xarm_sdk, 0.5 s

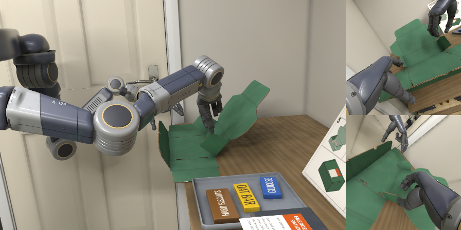R 619 117 927, 20 10 -97, -3 99 9, 29, tips 15 25 124, 23 68 125, 6 68 125, -10 40 66, -22 39 60. L 490 335 894, 40 -20 -89, -91 -4 -40, 96, tips 15 12 123, 24 -106 124, 6 -106 125, -10 -40 66, -21 -39 60. Base. Camera 472 -860 1247, 3 96 -27, 100 -5 -6
right.set_servo_cartesian([618.6, 116.7, 927.5, 174.5, 11.7, -179.3])
right.set_gripper_position(254)
right.move_thumb(15.5, 24.6, 124.2)
right.move_index(23.4, 68.1, 125.0)
right.move_middle(6.1, 68.4, 125.3)
right.move_ring(-9.9, 40.0, 65.9)
right.move_little(-21.6, 39.2, 59.6)
left.set_servo_cartesian([489.7, 335.2, 894.2, -155.7, -11.7, -92.6])
left.set_gripper_position(850)
left.move_thumb(15.4, 12.2, 122.9)
left.move_index(23.7, -105.9, 124.2)
left.move_middle(6.3, -106.2, 125.3)
left.move_ring(-9.7, -40.1, 65.7)
left.move_little(-21.5, -38.8, 59.8)
base.move(0.0, 0.0, 0.0)

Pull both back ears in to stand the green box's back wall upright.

right.set_servo_cartesian([620.7, 112.5, 921.0, 175.3, 12.2, -178.5])
right.set_gripper_position(197)
right.move_thumb(15.5, 28.1, 124.2)
right.move_index(23.4, 65.2, 125.0)
right.move_middle(6.1, 63.9, 125.3)
right.move_ring(-9.8, 40.1, 65.4)
right.move_little(-21.1, 39.2, 58.9)
left.set_servo_cartesian([489.6, 335.5, 893.8, -155.7, -11.7, -92.6])
left.move_thumb(15.5, 11.4, 123.0)
left.move_index(23.7, -105.9, 124.4)
left.move_middle(6.2, -106.6, 125.2)
left.move_little(-21.0, -39.0, 59.7)
base.move(0.0, 0.1, 0.0)
